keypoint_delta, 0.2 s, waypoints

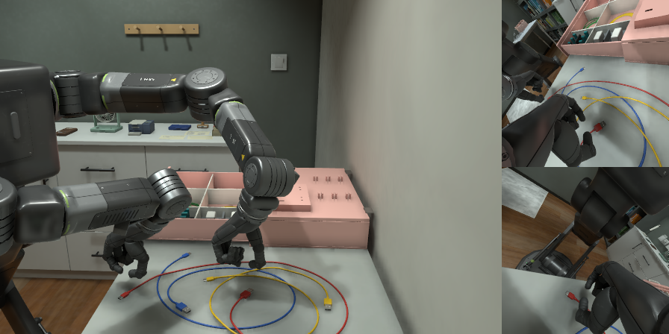R -251 483 771, 0 100 0, -88 0 47, 8, tips 18 31 106, 18 63 108, 6 44 74, -10 40 66, -22 39 60. L -11 460 758, 17 98 -12, 80 -21 -56, 11, tips 18 -29 107, 18 -65 108, 6 -43 74, -10 -40 66, -22 -39 60. Base. Camera 1324, 0 31 95, 100 0 0

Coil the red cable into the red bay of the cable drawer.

R497525492502501500494500505t500500500i500500500m500500500r500499499l500500500 L500500500504499497496501502t500500500m500500500l500500500 B500500500
